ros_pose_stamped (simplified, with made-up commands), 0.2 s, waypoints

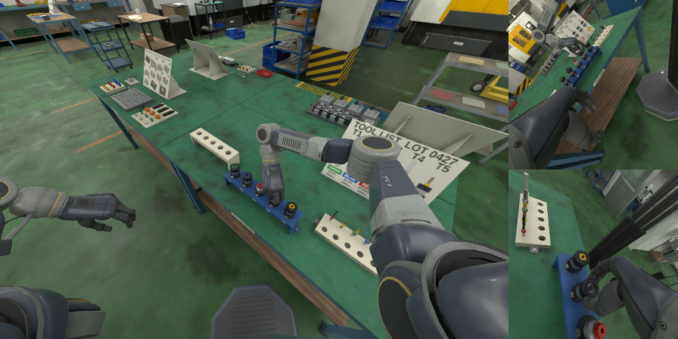R 453 -119 146, -1 0 -100, -100 -6 1, 33, tips 15 23 124, 23 72 125, 7 72 125, -10 40 63, -21 39 57. L 341 374 225, 0 0 -100, -25 97 0, 40, tips 15 -19 124, 24 -74 125, 7 -74 125, -10 -40 66, -21 -39 60. Base. Camera 111 -5 712, 64 -6 -77, -9 -100 0
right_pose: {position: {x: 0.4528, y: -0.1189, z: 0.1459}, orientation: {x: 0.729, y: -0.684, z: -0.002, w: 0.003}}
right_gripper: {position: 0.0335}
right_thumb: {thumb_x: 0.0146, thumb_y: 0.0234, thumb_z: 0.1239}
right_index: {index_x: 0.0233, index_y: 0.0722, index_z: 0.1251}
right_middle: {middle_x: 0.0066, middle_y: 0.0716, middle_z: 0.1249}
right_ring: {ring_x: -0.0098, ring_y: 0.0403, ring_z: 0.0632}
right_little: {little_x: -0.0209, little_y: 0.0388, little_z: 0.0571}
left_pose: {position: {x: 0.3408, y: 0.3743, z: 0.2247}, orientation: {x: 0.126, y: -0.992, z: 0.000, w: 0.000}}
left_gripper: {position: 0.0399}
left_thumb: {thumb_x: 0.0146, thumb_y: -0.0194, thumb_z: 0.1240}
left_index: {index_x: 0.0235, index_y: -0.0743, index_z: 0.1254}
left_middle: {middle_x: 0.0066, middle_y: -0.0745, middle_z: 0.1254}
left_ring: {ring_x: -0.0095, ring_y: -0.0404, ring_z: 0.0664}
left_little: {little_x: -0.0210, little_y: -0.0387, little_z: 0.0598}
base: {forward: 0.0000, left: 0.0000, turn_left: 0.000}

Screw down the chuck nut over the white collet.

right_pose: {position: {x: 0.4525, y: -0.1197, z: 0.1454}, orientation: {x: 0.662, y: -0.749, z: 0.002, w: 0.001}}
right_gripper: {position: 0.0188}
right_thumb: {thumb_x: 0.0176, thumb_y: 0.0509, thumb_z: 0.1154}
right_index: {index_x: 0.0223, index_y: 0.0557, index_z: 0.1216}
right_middle: {middle_x: 0.0061, middle_y: 0.0564, middle_z: 0.1194}
right_ring: {ring_x: -0.0098, ring_y: 0.0404, ring_z: 0.0612}
right_little: {little_x: -0.0202, little_y: 0.0397, little_z: 0.0550}
left_pose: {position: {x: 0.3405, y: 0.3742, z: 0.2249}, orientation: {x: 0.126, y: -0.992, z: 0.000, w: 0.000}}
left_gripper: {position: 0.0402}
left_thumb: {thumb_x: 0.0147, thumb_y: -0.0190, thumb_z: 0.1240}
left_index: {index_x: 0.0236, index_y: -0.0739, index_z: 0.1254}
left_middle: {middle_x: 0.0067, middle_y: -0.0744, middle_z: 0.1254}
left_ring: {ring_x: -0.0096, ring_y: -0.0405, ring_z: 0.0659}
left_little: {little_x: -0.0213, little_y: -0.0391, little_z: 0.0594}
base: {forward: 0.0001, left: -0.0002, turn_left: 0.000}
